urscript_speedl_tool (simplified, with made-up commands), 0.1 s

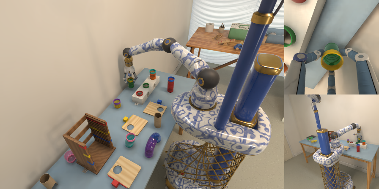R -135 816 1136, 0 100 -1, -89 0 47, 45, tips 0 -30 146, 27 15 146, -27 15 146. Base. Camera 903, -3 65 76, 100 5 0

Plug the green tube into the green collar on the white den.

speedl(in_tool([-0.026, -0.087, -0.214, 0.00, 0.00, 0.00]), a=5)
rq_move(201)
set_thumb([0.000, 0.000, 0.000])
set_index([0.000, 0.000, 0.000])
set_middle([0.000, 0.000, 0.000])
set_base([0.000, 0.000, 0.00])
